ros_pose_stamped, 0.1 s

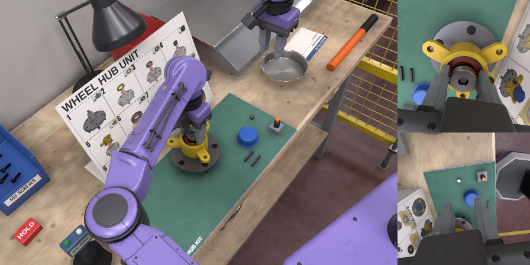R 551 -207 258, 0 0 -100, -96 -29 0, 31. L 551 44 119, 0 0 -100, 96 28 0, 41. Base. Camera 40 319 888, 52 -30 -80, -57 -82 -7
right_pose: {position: {x: 0.5512, y: -0.2067, z: 0.2584}, orientation: {x: -0.803, y: 0.596, z: -0.002, w: 0.001}}
right_gripper: {position: 0.0308}
left_pose: {position: {x: 0.5515, y: 0.0437, z: 0.1193}, orientation: {x: 0.601, y: 0.799, z: 0.000, w: 0.000}}
left_gripper: {position: 0.0410}
base: {forward: 0.0000, left: 0.0000, turn_left: 0.000}

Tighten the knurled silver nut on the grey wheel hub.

right_pose: {position: {x: 0.5514, y: -0.2069, z: 0.2580}, orientation: {x: -0.803, y: 0.596, z: -0.001, w: 0.000}}
left_pose: {position: {x: 0.5517, y: 0.0437, z: 0.1191}, orientation: {x: 0.601, y: 0.799, z: 0.000, w: 0.000}}
left_gripper: {position: 0.0481}
